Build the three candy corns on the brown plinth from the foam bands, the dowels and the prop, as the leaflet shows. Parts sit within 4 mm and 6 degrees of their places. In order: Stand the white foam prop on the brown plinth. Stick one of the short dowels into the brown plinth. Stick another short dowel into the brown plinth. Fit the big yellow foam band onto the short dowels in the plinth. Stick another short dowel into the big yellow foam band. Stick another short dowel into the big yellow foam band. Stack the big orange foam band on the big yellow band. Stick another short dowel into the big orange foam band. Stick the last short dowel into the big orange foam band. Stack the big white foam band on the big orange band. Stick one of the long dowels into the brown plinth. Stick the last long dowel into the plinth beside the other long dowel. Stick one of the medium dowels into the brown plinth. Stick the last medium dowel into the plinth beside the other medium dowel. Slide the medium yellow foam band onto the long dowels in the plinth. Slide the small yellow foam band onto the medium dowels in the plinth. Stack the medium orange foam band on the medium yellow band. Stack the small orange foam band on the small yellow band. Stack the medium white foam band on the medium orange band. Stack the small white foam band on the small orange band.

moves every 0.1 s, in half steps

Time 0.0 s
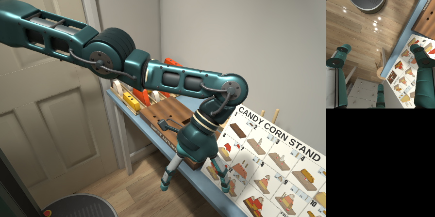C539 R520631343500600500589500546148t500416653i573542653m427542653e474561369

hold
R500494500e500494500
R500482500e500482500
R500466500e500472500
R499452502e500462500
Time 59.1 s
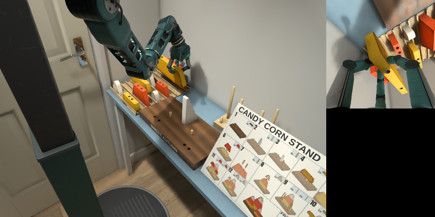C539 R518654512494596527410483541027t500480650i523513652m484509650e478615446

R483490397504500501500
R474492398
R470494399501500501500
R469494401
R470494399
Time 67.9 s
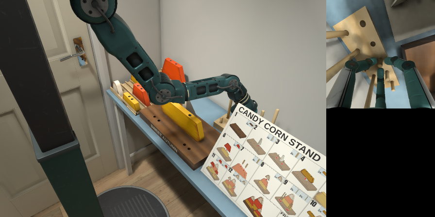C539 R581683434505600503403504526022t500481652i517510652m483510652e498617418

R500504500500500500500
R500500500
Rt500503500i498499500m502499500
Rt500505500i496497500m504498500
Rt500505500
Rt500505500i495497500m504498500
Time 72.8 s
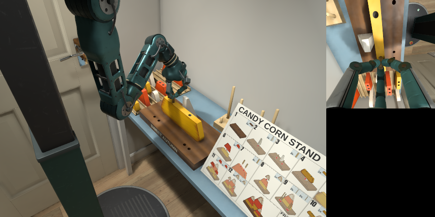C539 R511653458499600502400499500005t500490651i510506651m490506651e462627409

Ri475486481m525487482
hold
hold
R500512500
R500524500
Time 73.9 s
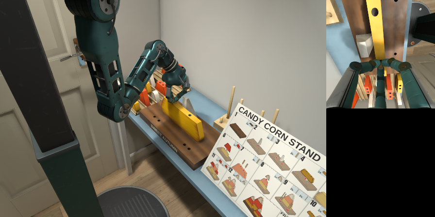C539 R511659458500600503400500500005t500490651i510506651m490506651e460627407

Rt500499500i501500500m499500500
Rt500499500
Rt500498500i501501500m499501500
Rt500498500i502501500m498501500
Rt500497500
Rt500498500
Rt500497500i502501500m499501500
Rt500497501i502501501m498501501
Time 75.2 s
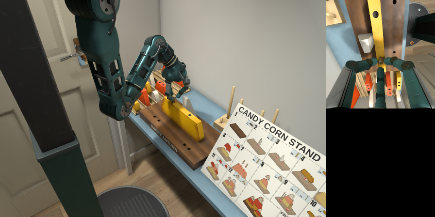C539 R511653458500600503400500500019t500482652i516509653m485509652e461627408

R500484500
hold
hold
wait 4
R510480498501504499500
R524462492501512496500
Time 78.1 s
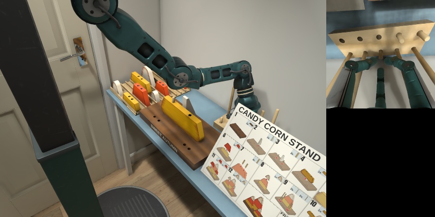C539 R590676441528594519492483598022t500481652i517510653m483510652e511607425

hold
hold
R500500500
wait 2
R500516500
R500534500
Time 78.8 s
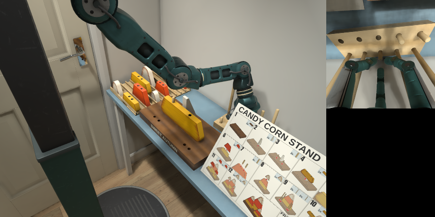C539 R590676441528594519491483598022t500481652i517510653m483510652e512607425

R500534500
R501524501
R501512501
hold
hold
Rt500502500i497498500m502499500
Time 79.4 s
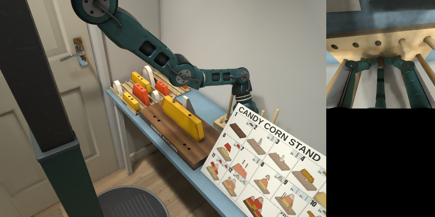C539 R590683442528594519491483598022t500481652i517510653m483510652e514605426

Rt500504500i495497500m504498500
Rt500504500m504498500
Rt500504500i495497500m504497500
Rt500501500i498499499m501499499
Rt500509496i487492493m513493493
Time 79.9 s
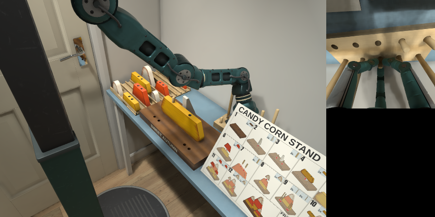C539 R590683442528594519491483598011t500486652i511507653m487507653e514605426

Rt500520488i474485480m526485481
Rt500527482i467481471m533481473
R500498500t500526483i469482473m530483475
R500484500t500525484i470482474m528483476
R500468500
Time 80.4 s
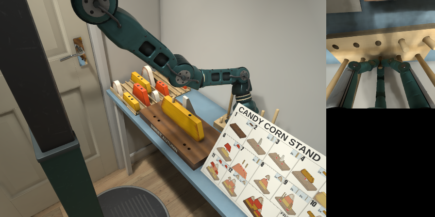C539 R590682441528594519491483598005t500488651i509505651m491505651e513606426

R501466501
R501470501
R500484500
hold
hold
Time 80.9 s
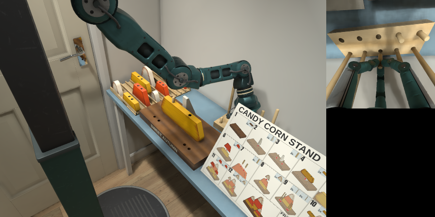C539 R590675442528594519491483598005t500488651i509505651m491505650e511607425

R491482498
R479462497500498500500
R456452492499492501500
R434450489497486503500
R422452488497478503500
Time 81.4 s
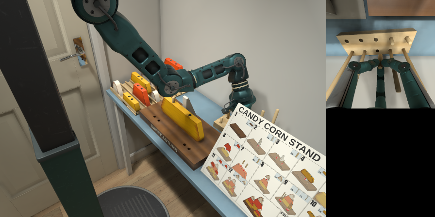C539 R581666440526595520486484598005t500488651i509505651m491505650e502614422

R416454491497470503500t500525483i470481474m528483477
R415458495494460503500i470481474m528483477
R414460499494452503500i470481474m528483477
R409462501493446502500t500526483i470481473m528483477
R409466501493446502500i470481473
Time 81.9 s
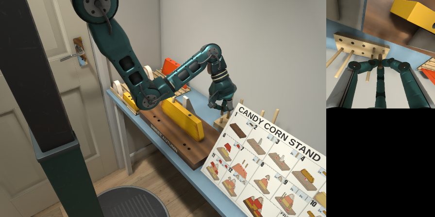C539 R557654439516596523450488586005t500488651i509505651m491505650e483623416

R408474497493450502500i470480472m528483476
R409480493494456503500i470480473
R412488490496464504500i470480473m528483477
R420494489496472504500i470480473m528483477
R439502490497482503500i470480473m528483477
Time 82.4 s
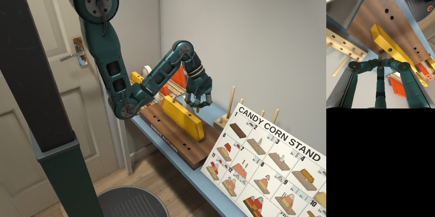C539 R532649437505597522422490561005t500488651i509505651m491505650e466627409

R461506492497490503500i470480473m528483477
R481506497i470480473m528483477
R496502499i470480473m528483477
R500500500501500501500i470480473m528483477
Ri470480473m528483477
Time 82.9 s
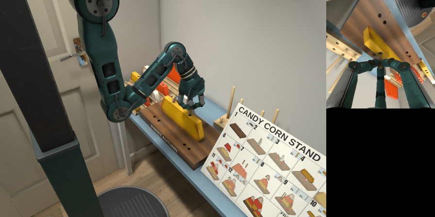C539 R527650436503598521419490558005t500488651i509505651m491505650e462627407

Ri470480473m528483477
Ri470480473m528483477
Ri470480473m528483477
Ri470480473m528483477
Ri471479473m527483477
Ri471479473m527483477
Ri471479473m527483477
R500502500t501526482i471479473m528483477
R500506500i470479473m528483477
R500508500i470479473m528482477
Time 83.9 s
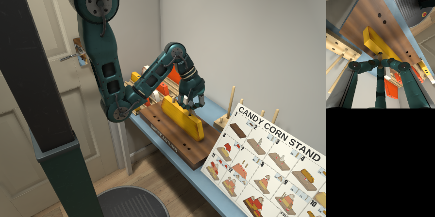C539 R527651436503598522419490558005t500488651i509505651m491505650e462627407

R500508500t501527482i470479472m528482477
R500512500t501527482i470479472m528482477
R500514500t501527482i470479472m528482477
Rt501527482i470479472m528482477
Rt501527482i470479472m528482477
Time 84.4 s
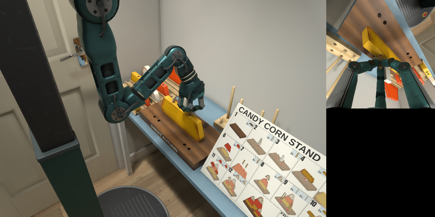C539 R527653436503598522419490558005t500488651i509505651m491505650e460628406

Rt501527482i471479472m527482477
Rt501527482i471479473m527482478
R500502500t501527482i471478473m527483478
R500512500t501527482i471478473m527482478
R500522500t501527482i471478473m527482478
R500524500t501527482i471478473m527483478
R500518500t501527482i471478473m527483478
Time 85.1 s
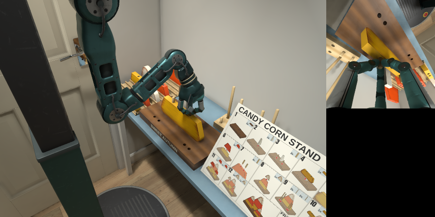C539 R527657436503598522419490558005t500488651i509505651m491505650e458627405

R500508500t501527482i471478473m527483478
R500504500t501527482i471478473m527483478
Rt501527481i471478472m527483478
Rt501527481i471478472m527483478
Rt501521487i476483481m521486485
Rt500507496i491493495m508495496
Rt500499500i501500500m499500500
Rt500499500
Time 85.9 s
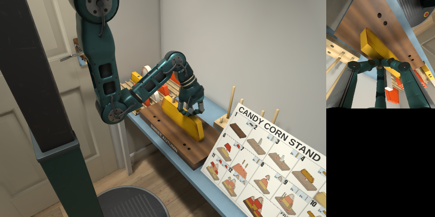C539 R527658436503598522419490558007t500487651i509505652m490506651e458627405

Rt500499500i501501500m499501500
Rt500498500i502501500m499501500
hold
Ri501501499
R500496500i503502500m498501500
R500484500t500499501m497502501
R500472500t500498501i503502501m497502501
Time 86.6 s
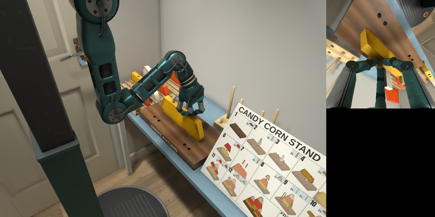C539 R527657436503598522419490558015t500484651i514508651m487508651e458628405

R500468500
R500472500m498501501
R500484500t500499500
hold
hold
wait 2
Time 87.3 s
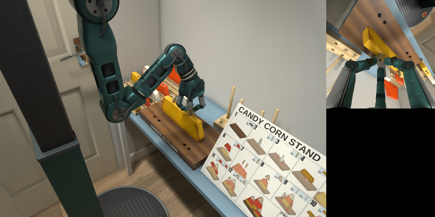C539 R527652436503598522419490558020t500481652i515509652m484509653e461627407

hold
hold
R498480511501498499500t500499501i502501501m499501500
R497460527500494494500t500497501i503502501m497502500
R497456557499490486500t500496500i504502500
R498464582501486482500t500498500i502501500
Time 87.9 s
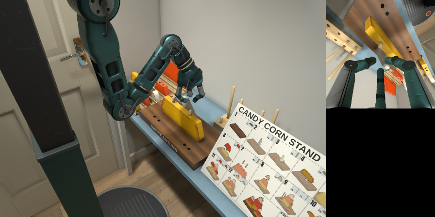C539 R527645442507597522416494554025t500479653i518510653m482510653e464627409

R500472598499486483500t500496500i504502500m497502500
R502478602498490485500t500498500i502501500
R502480605498494487500t500495500i504503500m496503500
R502480605497496492500t500498500i502501500m498501500
R500482603497496494500t500495500i505503500m495503500
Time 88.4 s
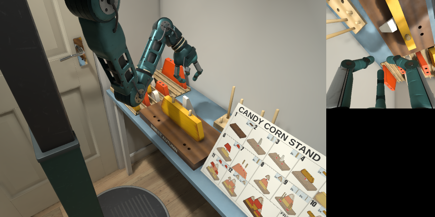C539 R527638473519596520412508547035t500474653i522513653m478513653e471625423

R499482605t500498500i502501500m498501500
R497482603499498499500t500495500i505503500m495503500
R495480604497498497500t500498500i502501500m498501500
R492480604t500494500i505503500m495503500
R492480604499498499500t500498500i502501500m498501500
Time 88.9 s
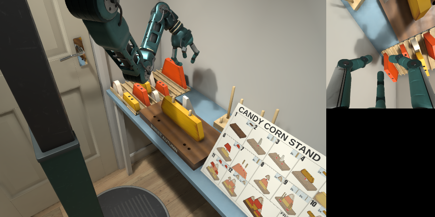C539 R526633502521596518411511545048t500467653i528516653m472516653e476616446

R492482604497498500500t500496500i504502500m496502500
R490482602
R490482602499498499500
R489484601
R487486597500498500500
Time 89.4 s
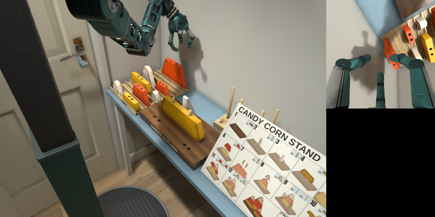C539 R523629527521597515411513543054t500465653i531518653m469518653e478599467

R490488591500496500500
R492494571
R494500548500498500500
R497502521
R499500504
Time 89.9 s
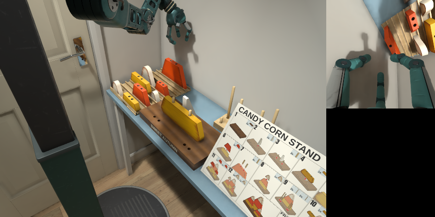C539 R521627544521597515410513542054t500465653i531518653m469518653e477582479

hold
hold
hold
hold
R500508500e500506500
R500520500e501518501
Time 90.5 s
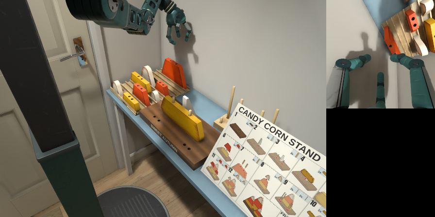C539 R521628544521597515410513542054t500465653i531518653m469518653e477583479

R500534500e500532500
R501546501e500540500
R501550501e500542500
R500546500e500542500
R500540500e500540500
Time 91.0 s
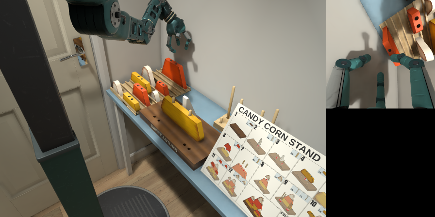C539 R521639544521597515410513542054t500465653i531518653m469518653e477594479

R500538500e500540500
R500536500e500540500
R500538500e500540500
R500540500e500540500
R500540500e500540500
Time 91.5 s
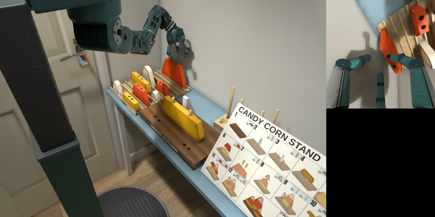C539 R521651544521597515410513542054t500465653i531518653m469518653e477605479

R500536500e500540500
R501530499e501540501
R501516499e501526501
Re499510501
hold
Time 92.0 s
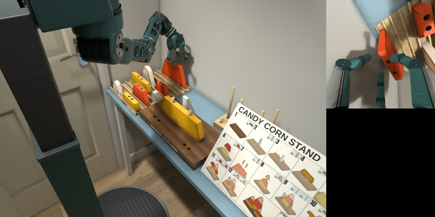C539 R521657544521597515410513542054t500465653i531518653m469518653e478613479

hold
R499522499
R500544500
R501554501
R503554500
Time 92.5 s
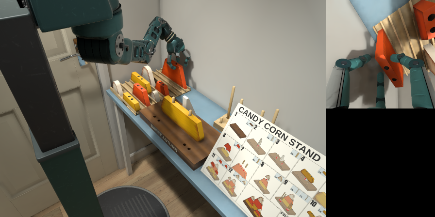C539 R521664544521597515410513541054t500465653i531518653m469518653e477613479

R501544499
R499530499t500503500i498499500m502499500
R499514499t500505499i495497499m505497499
R497504497t500502500i498499500m502499500
hold
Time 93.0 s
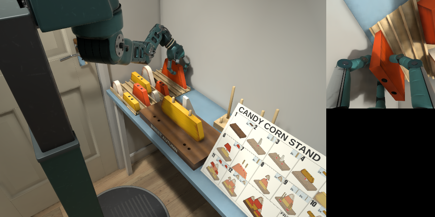C539 R521672544521597515410513542047t500468652i528516652m472516652e477614478

Rt500499500
hold
R500500500t500506500i495497500m505497500
Rt500512500i490494500m510494500
Rt500502499i498499499m502499499
Rt500505498i492496497m507496497
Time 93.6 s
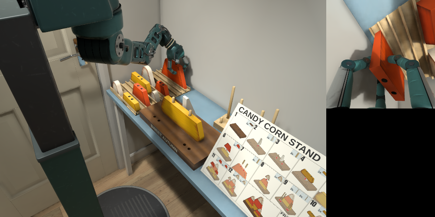C539 R521671544521597515410513541037t500473652i524514653m477513652e477614478

Rt500508496i487492494m512493494
Rt500512496i483490493m516491493
R500492500t500510496
R500480500t500509496i483490492
R500474500t500507497
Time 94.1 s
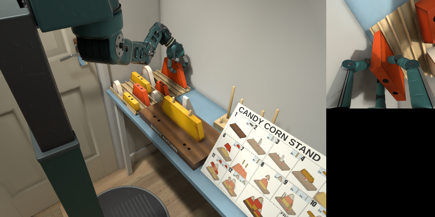C539 R521669543521597515410513541028t500480650i523514652m483510650e477614478

R501474501
R500482500
R500490500
hold
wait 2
R500498500
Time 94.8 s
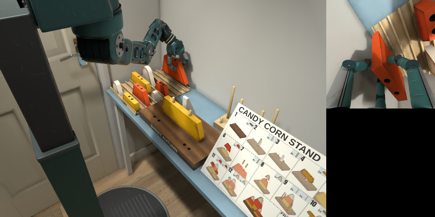C539 R521665544521597515410513542027t500480650i523514652m484509650e477614478

R500490500e500488500
R500478500e500476500
R500468500e500466500
R500460497e500460500
R500452497e500456500
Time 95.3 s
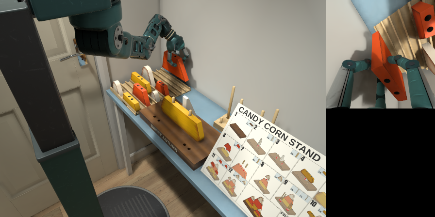C539 R521659544521597515410513542027t500480650i523514652m484509650e477607478

R500444500e499454501
R500450500e500454503
R500454500e499456501
R500456500e500456500
R500458500e500456500
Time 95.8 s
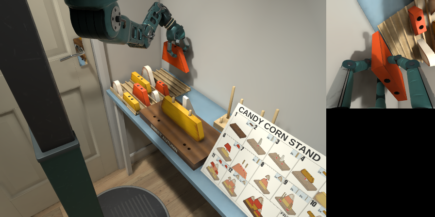C539 R521646544521597515410513542027t500480650i523514652m484509650e477595478

R500458500e500456500
R501458499e500458500
R501456499e500458500
R499458499e499458501
R499456499e499456501
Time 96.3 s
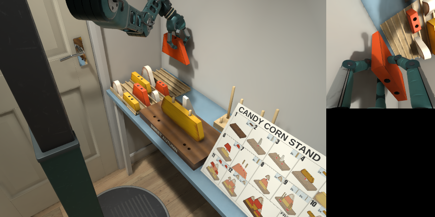C539 R521633544521597515410513542027t500480650i523514652m484509650e477583478

R500456500e499454501
R500454500e499454501
R500454500e499454501
R500456500e500456500
R500460500e500456500
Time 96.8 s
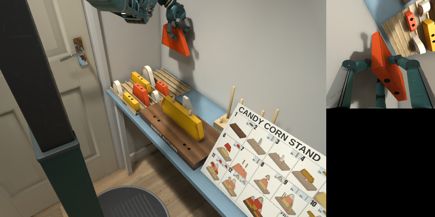C539 R521622544521597515410513542027t500480650i523514652m484509650e477571478

R500468500e500456500
R500478500e500468500
R501488499
hold
R500498500
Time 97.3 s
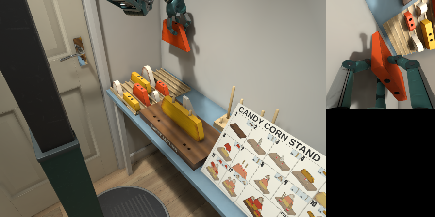C539 R521616543521597515410513541027t500480650i523514652m484509650e477565478

hold
hold
R505494480
R512490454499502501500
R515494427497502503500
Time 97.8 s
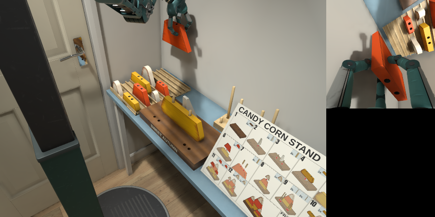C539 R522614537520597515410512542027t500481650i523514652m484509650e478570474

R517498410496500504500
R518504400
R515506397497500503500
R508508399
R506510399499500501500
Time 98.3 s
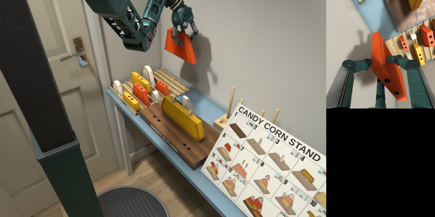C539 R526616510517598513410511542027t500481650i523514652m484509650e478589456

R504512401499500501500
R501514401499500501500
R497514400500500503500
R496514398
R494512400500498503500
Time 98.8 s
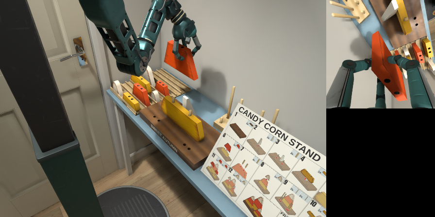C539 R525620482516598513409509541027t500481649i523514652m484509650e475601435

R493510398
R494510400497500503500
R496510401497500503500
R497512400496500504500
R500514400496502504500
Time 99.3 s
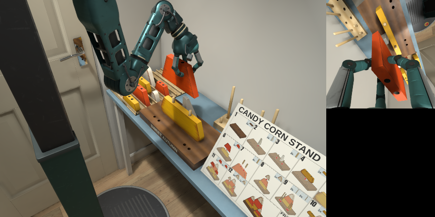C539 R524623457513598512409507540027t500481649i523514652m484509650e467607415

R506524408496502504500
R507534422496502504500
R505538450494502503500
R502534477
R501522493
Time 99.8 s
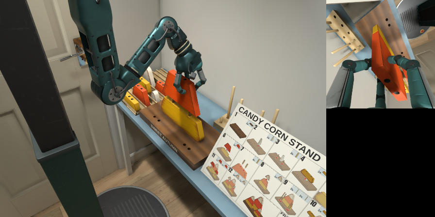C539 R525632439509599509409505542027t500481649i523514652m484509650e459608405

R500508500500500500500
hold
hold
hold
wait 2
R507500504
